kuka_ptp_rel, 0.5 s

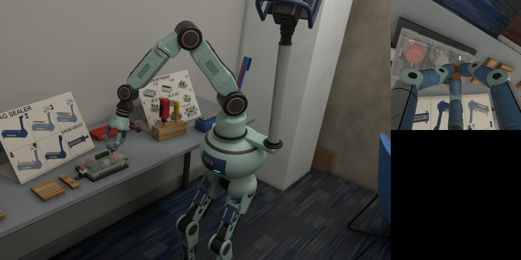R joints 34 27 110 36 25 -65, 450 -263 131, 33 0 -95, 95 0 33, 8, tips 0 -10 145, 10 6 146, -13 7 146. Torso joints 283. Base. Camera 1310 910 920, -70 -58 -43, -67 74 8

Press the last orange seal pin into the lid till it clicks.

PTP_REL {A1 0.06, A2 -0.29, A3 0.43, A4 0.35, A5 -0.17, A6 -0.42}
GRIP(14.1)
SET_thumb({thumb_x -1.0, thumb_y -0.7, thumb_z 1.1})
SET_index({index_x 0.0, index_y 1.0, index_z 0.0})
SET_base({forward -39.6, left 1.2, turn_left 0.03})
